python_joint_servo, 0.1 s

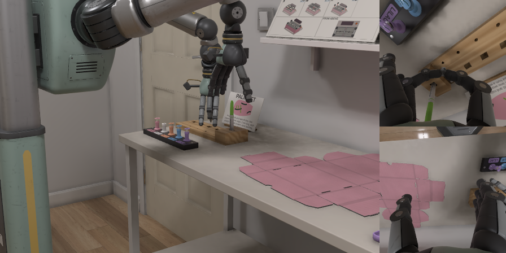R joints 118 46 -107 119 -84 18 70, 463 -226 208, 0 0 -100, -1 100 0, 126, tips 0 -75 145, 23 74 147, 0 74 147, -23 74 147. L joints 103 6 -118 81 -65 17 32, 567 16 76, 0 0 -100, 68 73 0, 4, tips 0 12 129, 23 -93 137, 0 -9 131, -23 -88 140. Torso joints 687. Base. Camera -445 -1340 448, 55 80 -23, 83 -56 -1
right.servo_j([2.054, 0.810, -1.868, 2.074, -1.463, 0.313, 1.227])
right.gripper.move(0.126)
right.move_thumb(0.000, -0.075, 0.145)
right.move_index(0.023, 0.074, 0.147)
right.move_middle(0.000, 0.074, 0.147)
right.move_ring(-0.023, 0.074, 0.147)
left.servo_j([1.801, 0.102, -2.060, 1.408, -1.139, 0.294, 0.562])
left.gripper.move(0.004)
left.move_thumb(0.000, 0.012, 0.129)
left.move_index(0.023, -0.093, 0.137)
left.move_middle(0.000, -0.009, 0.131)
left.move_ring(-0.023, -0.088, 0.140)
torso.move(0.687)
base.move(0.000, 0.000, 0.000)

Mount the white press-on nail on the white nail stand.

right.servo_j([2.054, 0.809, -1.868, 2.074, -1.464, 0.313, 1.227])
left.servo_j([1.812, 0.198, -2.014, 1.548, -1.180, 0.243, 0.734])
left.gripper.move(0.000)
left.move_thumb(0.000, 0.010, 0.128)
left.move_index(0.023, -0.090, 0.139)
left.move_middle(0.000, -0.006, 0.129)
left.move_ring(-0.023, -0.089, 0.139)
